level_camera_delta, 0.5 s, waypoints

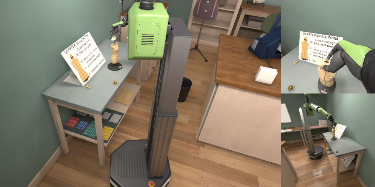R -171 739 1618, -18 84 -51, -96 -3 28, 15, tips 16 25 124, 15 66 125, 7 45 63, -10 43 56. Base. Camera 1811, 4 64 77, 100 -6 0

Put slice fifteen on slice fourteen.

R500510500502501500485t500508498i501492498m500500500r500500500
